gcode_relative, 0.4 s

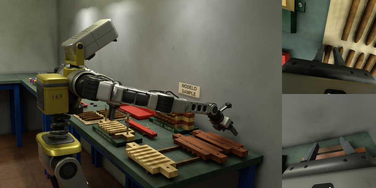R 744 -369 938, 76 0 -65, 0 -100 0, 70. L 379 293 888, -19 0 -98, 0 100 0, 30. Base. Camera -403 -1316 1400, 52 83 -19, 85 -53 3

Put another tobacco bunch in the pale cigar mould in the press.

T2 G91 G1 X0.0 Y-0.2 Z-2.4 A0.0 B0.0 C0.0 S9.3
